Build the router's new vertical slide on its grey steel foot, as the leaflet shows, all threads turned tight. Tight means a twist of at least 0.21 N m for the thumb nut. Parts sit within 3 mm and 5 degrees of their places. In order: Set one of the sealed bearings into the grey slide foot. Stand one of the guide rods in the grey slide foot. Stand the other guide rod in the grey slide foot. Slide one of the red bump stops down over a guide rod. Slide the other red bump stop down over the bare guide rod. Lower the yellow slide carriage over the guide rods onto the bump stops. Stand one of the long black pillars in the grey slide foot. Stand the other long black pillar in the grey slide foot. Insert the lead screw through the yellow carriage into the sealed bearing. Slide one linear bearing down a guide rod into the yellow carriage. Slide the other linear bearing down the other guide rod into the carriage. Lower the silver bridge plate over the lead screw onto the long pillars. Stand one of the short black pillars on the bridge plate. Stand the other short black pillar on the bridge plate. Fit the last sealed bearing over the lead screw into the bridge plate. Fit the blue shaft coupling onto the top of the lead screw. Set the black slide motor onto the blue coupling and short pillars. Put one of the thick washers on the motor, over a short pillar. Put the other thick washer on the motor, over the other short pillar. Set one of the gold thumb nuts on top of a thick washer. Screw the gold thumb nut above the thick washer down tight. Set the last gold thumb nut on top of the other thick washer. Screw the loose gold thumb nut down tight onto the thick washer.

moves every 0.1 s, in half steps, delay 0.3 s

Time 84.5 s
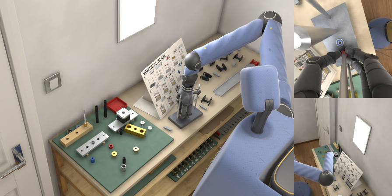C542 R566855609497600498528499404010t500482676i515515678m485514678e662729648

Rt500499500i500501500m500501500
Rt500498500i500502500m500502500
Rt500496500i500504500m500504500
Rt500495500i500505500m500505500
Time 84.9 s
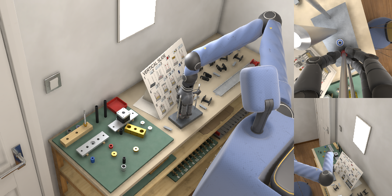C542 R566854609497600498528499404010t500482677i515515678m485514678e662729648

Ri500506500m500506500
Ri500504500
hold
hold
